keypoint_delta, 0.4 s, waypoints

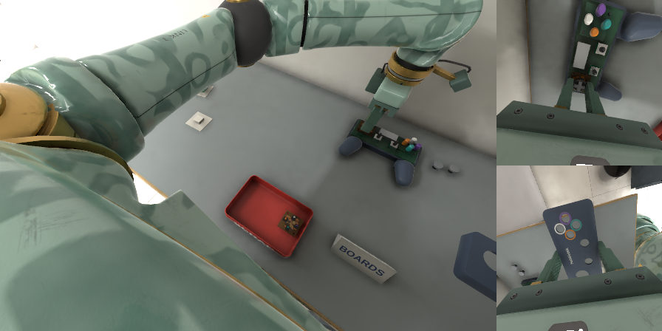R 343 290 3, -1 100 0, -61 -1 -79, 65. L 280 358 338, 0 100 -1, -58 0 -82, 23. Base. Head 42 58. Camera 396, 0 85 53, 100 0 0

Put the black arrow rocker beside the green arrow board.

R500500500494500492506500508 L499488500503500505496500495 B500500500 E500500
